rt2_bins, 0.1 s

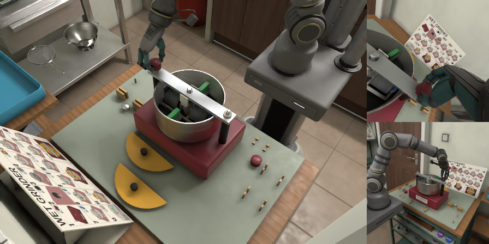R 455 -252 253, -9 3 -99, 99 -12 -10, 27, tips 13 18 104, 21 58 105, 5 58 104. Base. Camera 883 211 828, -45 -38 -81, -64 76 0

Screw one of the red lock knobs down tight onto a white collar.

0 128 128 128 128 128 107 218 129 130 128 128 127 128 128 127 128 128 128 128
